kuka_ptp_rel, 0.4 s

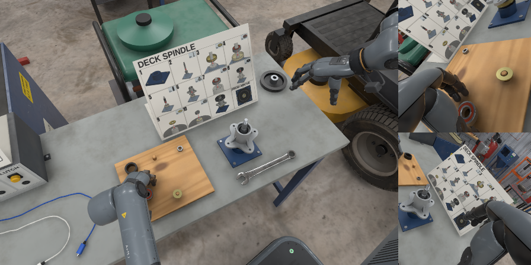R joints 36 93 -26 123 -96 60 -155, 481 -199 248, 1 0 -100, 94 35 1, 96, tips 17 -13 122, 29 106 123, 6 107 125, -18 107 121. L joints 24 59 -25 88 85 -60 -34, 595 339 29, -5 -3 -100, -68 73 2, 58, tips 17 -10 124, 27 -84 125, 6 -84 124, -13 -40 67. Torso joints 728. Base. Camera 280 351 822, 43 -30 -85, -59 -81 -1

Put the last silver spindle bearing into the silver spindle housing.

R: PTP_REL {A1 0.03, A2 -0.06, A3 -0.03, A4 -0.04, A5 -0.03, A6 0.04, A7 -0.01}
L: PTP_REL {A1 0.03, A2 -0.02, A3 -0.02, A4 -0.06, A5 0.00, A6 -0.01, A7 -0.02}
L: GRIP(43.7)
L: SET_thumb({thumb_x -0.1, thumb_y -8.0, thumb_z 0.1})
L: SET_index({index_x -0.6, index_y 7.6, index_z 0.0})
L: SET_middle({middle_x 0.0, middle_y 7.5, middle_z 0.0})
